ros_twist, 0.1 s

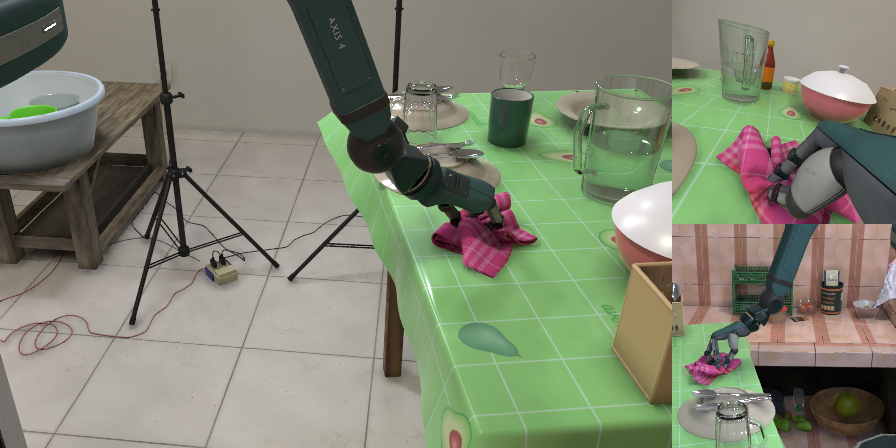R 673 287 817, 15 48 -86, 98 -16 8, 3, tips 13 35 123, 21 46 124, 5 59 122. Camera 573 -662 1331, -10 87 -48, 99 11 1

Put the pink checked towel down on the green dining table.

twist: {linear: {x: 0.074, y: -0.129, z: -0.002}, angular: {x: -0.03, y: 0.04, z: -0.23}}
gripper: {position: 0.000}
thumb: {thumb_x: 0.000, thumb_y: 0.000, thumb_z: 0.000}
index: {index_x: 0.000, index_y: 0.000, index_z: 0.000}
middle: {middle_x: 0.000, middle_y: 0.000, middle_z: 0.000}
